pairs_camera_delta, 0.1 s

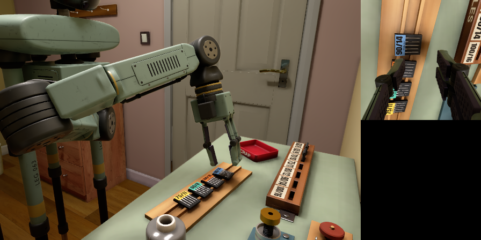R 103 87 582, 23 97 6, 86 -17 -49, 45. Base. Camera 1226, 1 -96 -29

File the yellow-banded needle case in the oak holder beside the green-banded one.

position x=-45 y=+12 z=-32 rotation rx=-5.8 ry=-24.6 rz=-1.1 grip=-5 | base forward=+0 left=+0 turn_left=+0.0
